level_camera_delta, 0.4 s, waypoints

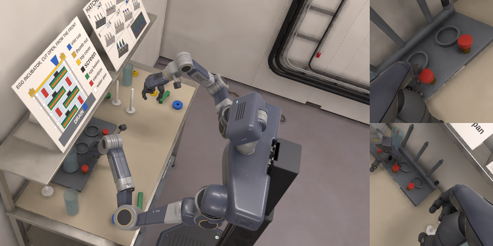R 62 1226 1199, 1 100 -1, -100 0 -6, 25, tips 15 19 124, 15 74 125, 7 44 74, -10 40 66, -22 39 59. L -124 1436 1006, 22 97 8, 86 -15 -50, 71, tips 15 6 125, 14 -116 118, 6 -43 74, -10 -40 66, -21 -39 59. Base. Camera 2344, 13 75 65, 99 -17 0

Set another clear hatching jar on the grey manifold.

R501500500500500500499t500500500i500500500m500500500r500500500l500500500 L548504488499502498480t499501500i503539510m500500500l500500500 B500500500
